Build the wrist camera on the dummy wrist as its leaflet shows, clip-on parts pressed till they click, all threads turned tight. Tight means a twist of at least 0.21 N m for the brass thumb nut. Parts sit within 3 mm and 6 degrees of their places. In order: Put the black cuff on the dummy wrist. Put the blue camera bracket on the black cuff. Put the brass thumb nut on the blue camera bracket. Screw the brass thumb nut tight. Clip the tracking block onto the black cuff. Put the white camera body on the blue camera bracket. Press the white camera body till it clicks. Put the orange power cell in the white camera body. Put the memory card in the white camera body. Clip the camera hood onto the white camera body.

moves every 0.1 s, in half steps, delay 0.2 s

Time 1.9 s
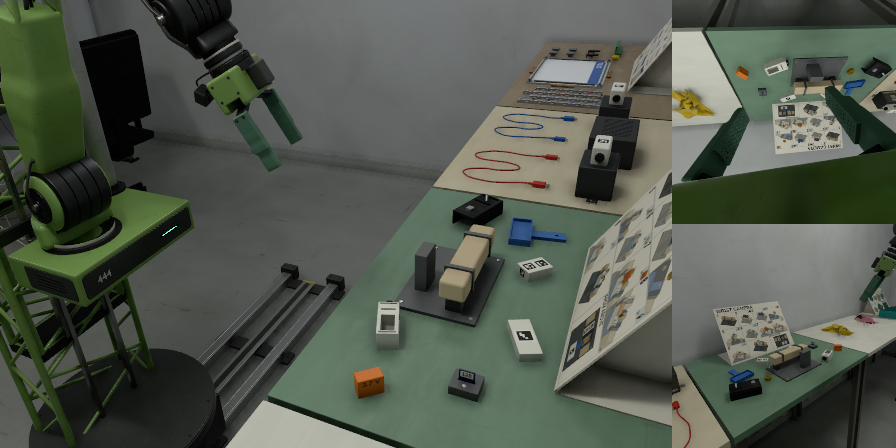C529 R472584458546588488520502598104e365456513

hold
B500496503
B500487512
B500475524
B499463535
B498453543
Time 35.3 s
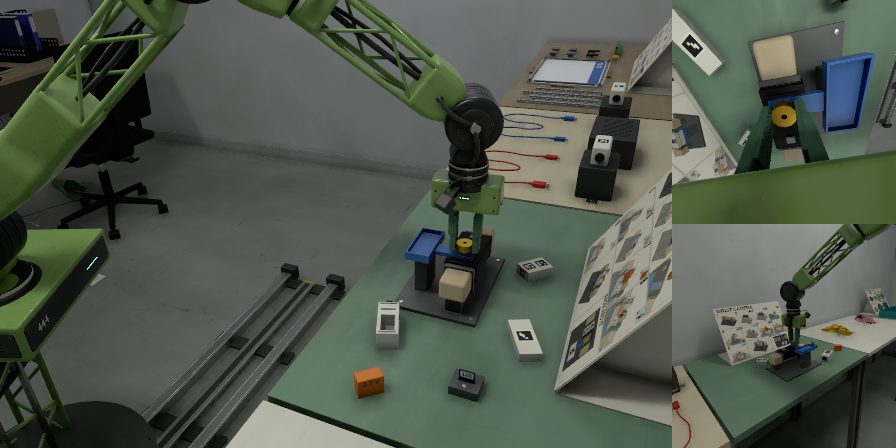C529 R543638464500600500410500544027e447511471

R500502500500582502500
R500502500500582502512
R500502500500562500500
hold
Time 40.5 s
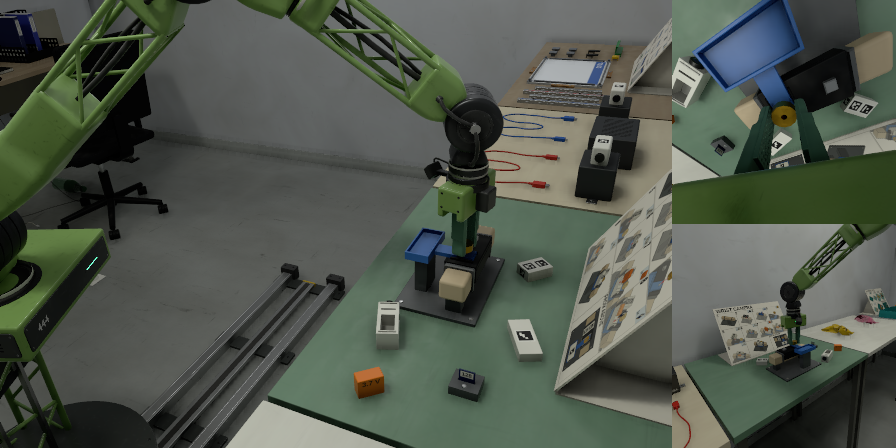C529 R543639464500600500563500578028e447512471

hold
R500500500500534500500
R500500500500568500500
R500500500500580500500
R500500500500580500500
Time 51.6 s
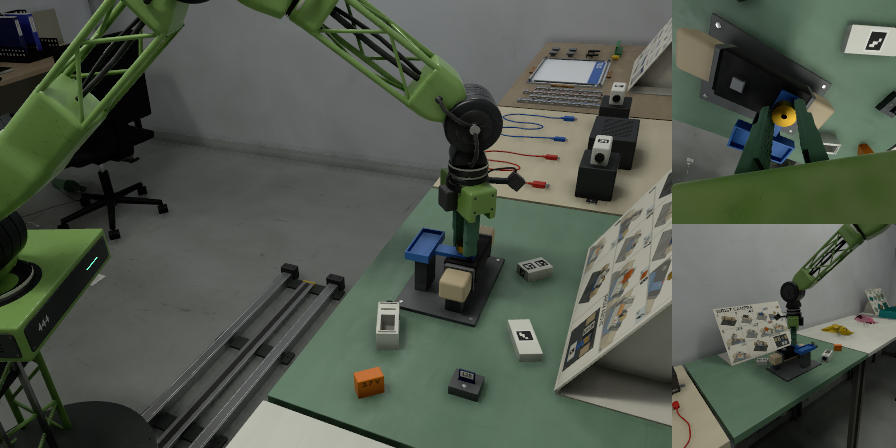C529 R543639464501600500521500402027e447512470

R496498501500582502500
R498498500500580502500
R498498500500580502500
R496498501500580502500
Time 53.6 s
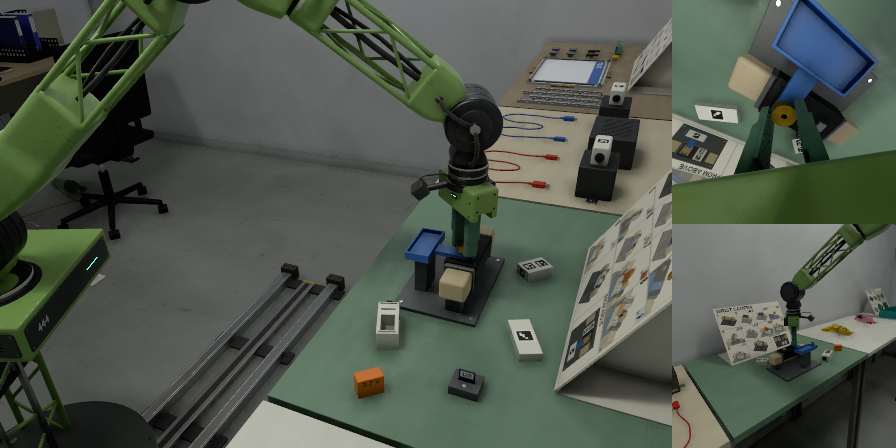C529 R543639464500600500471500596031e447511471

hold
hold
R500500500500464500500
R500500500500430500500
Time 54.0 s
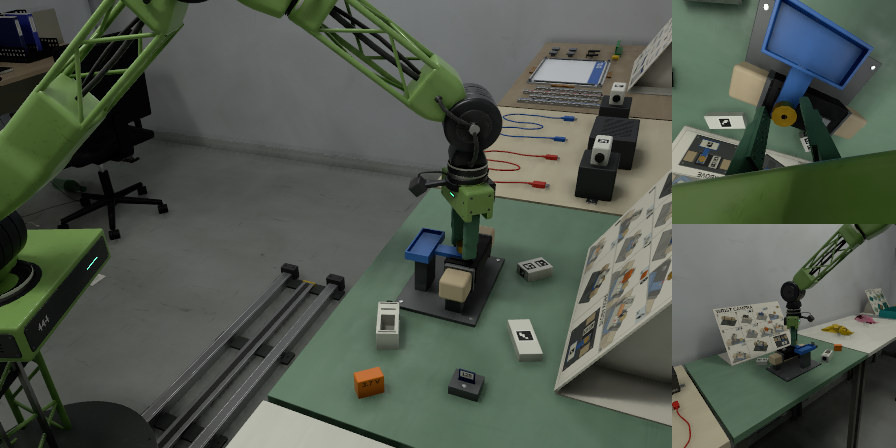C529 R543638464500600500479500598039e447511471

R500500500500422500500
R500500500500420500500
R500500500500420500500
R500500500500420500500
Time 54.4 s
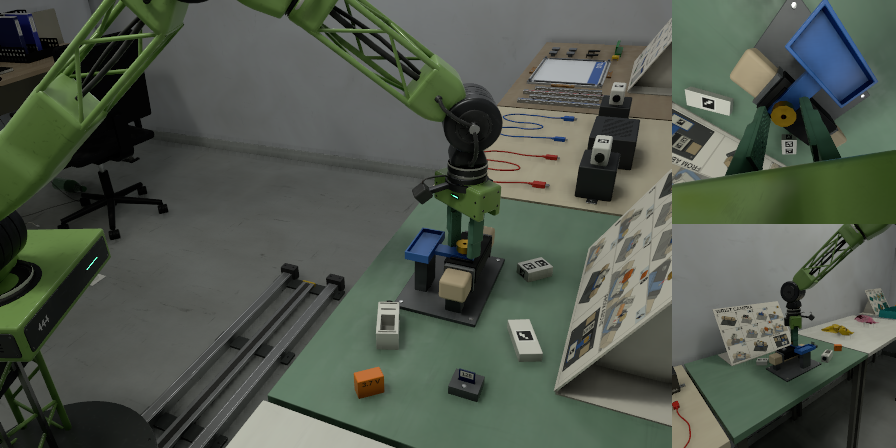C529 R543639464500600500442500581039e447511471

R500500500500420500500
R500500500500420500500
R500500500500420500500
R500500500500420500500
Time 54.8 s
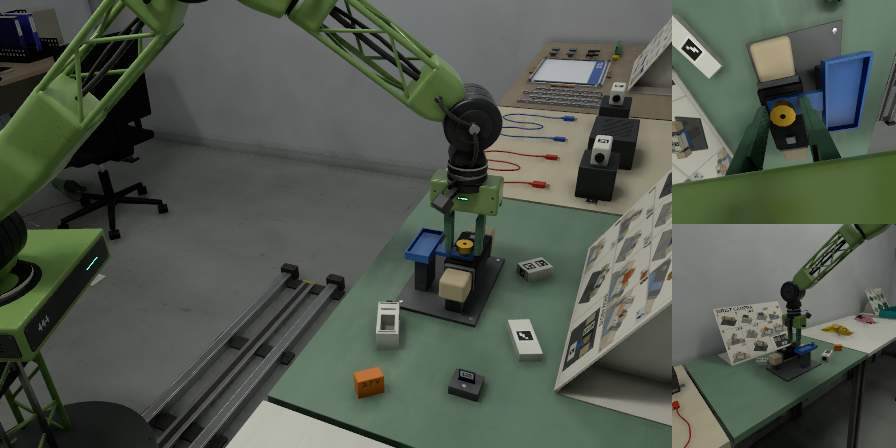C529 R543638464500600500405500532039e447511471

R500500500500420500500
R500500500500420500500
R500500500500422500500
R500500500500422500500
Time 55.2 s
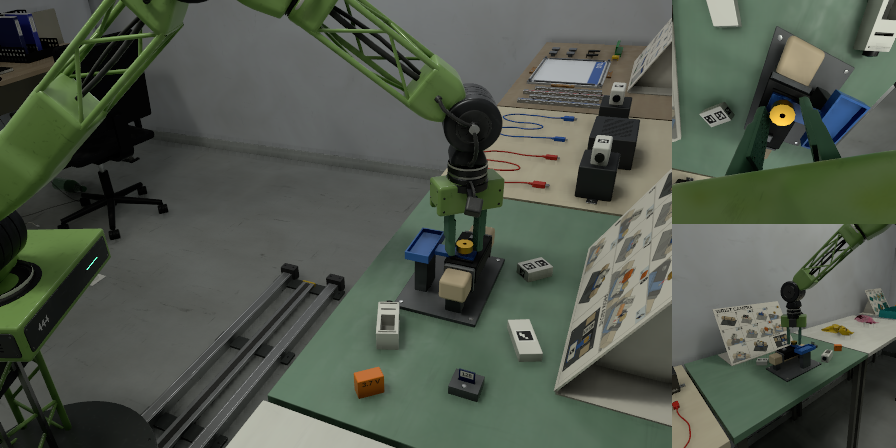C529 R543638464500600500404500472039e447511470

R500500500500420500500
R500500500500420500500
R500500500500420500500
R500500500500420500500
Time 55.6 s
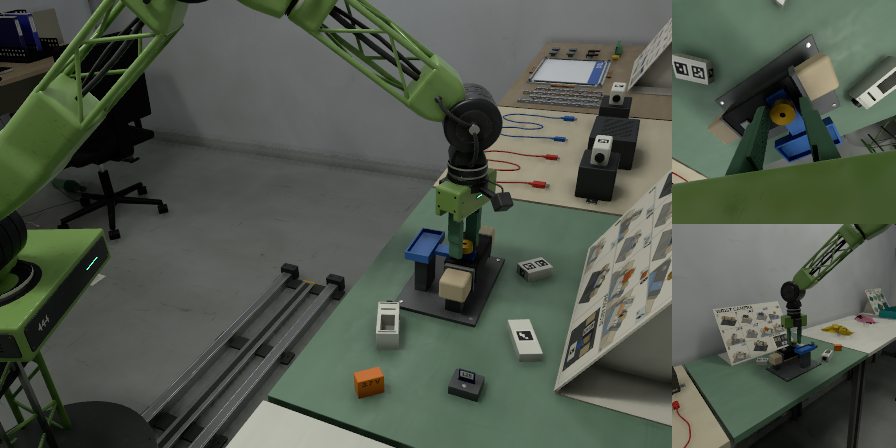C529 R543638464500600500437500422039e447511470

R500500500500420500500
R500500500500420500500
R500500500500420500500
R500500500500420500500
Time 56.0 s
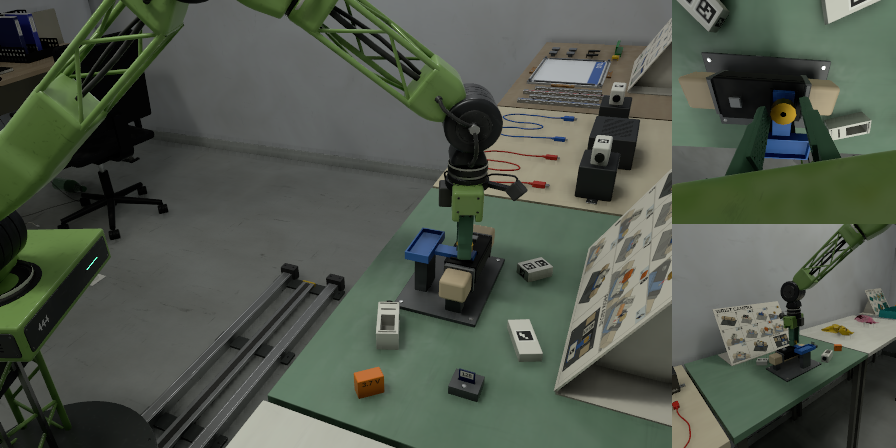C529 R543638464500600500494500400039e447511470

R500500500500420500500
R500500500500420500500
R500500500500420500500
R500500500500420500500
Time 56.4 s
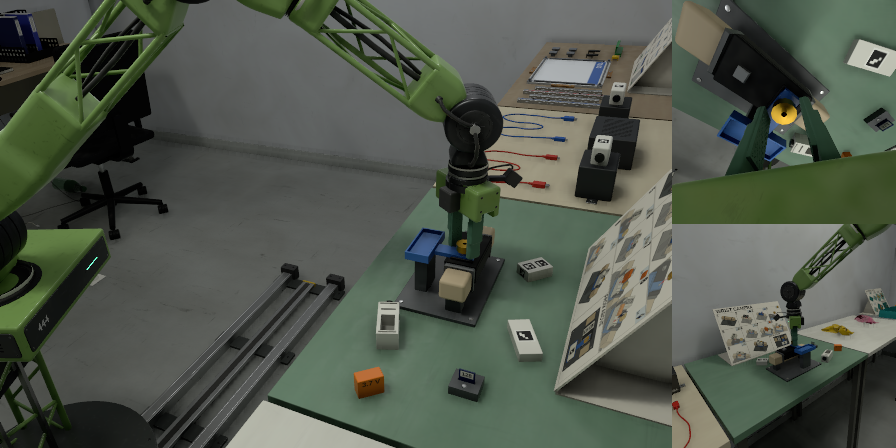C529 R543638464500600500553500415039e447512470

R500500500500420500500
R500500500500422498500
R500500500500422498500
R500500500500420500500
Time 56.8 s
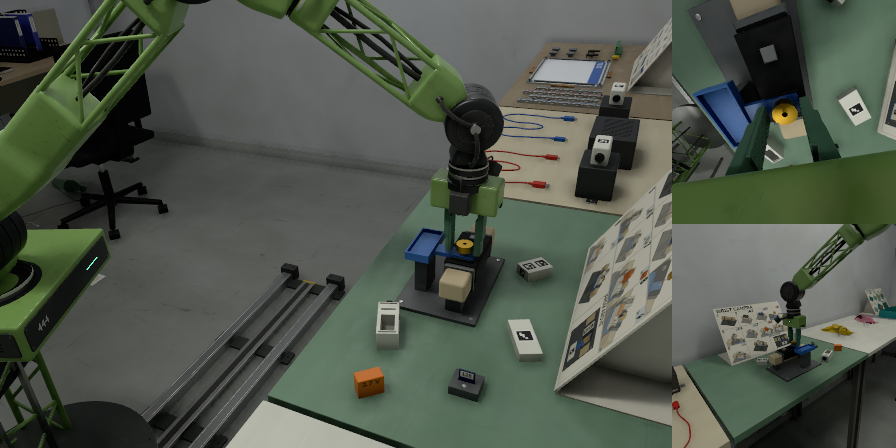C529 R543638464500600500592501461039e447512470

R500500500500420500500
R500500500500420500500
R500500500500420500500
R500502500500420500500
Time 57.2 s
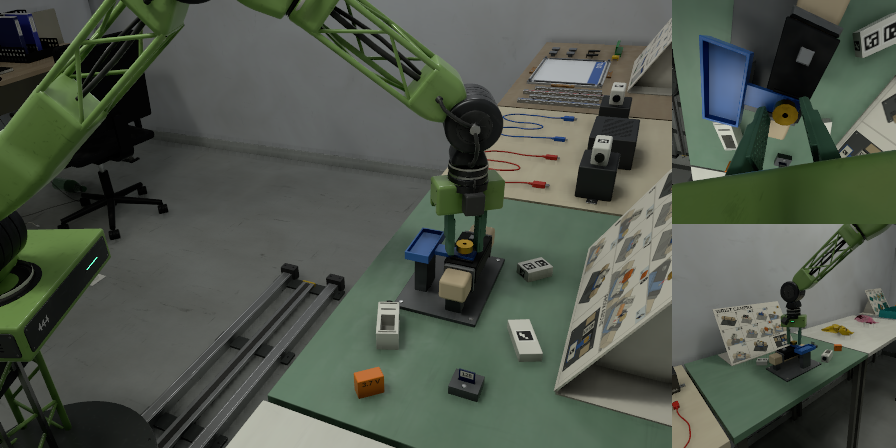C529 R543639464500600500598500521039e447511470

R500500500500424500500
R500498500500452500500
R500500500500482500500
R500500500
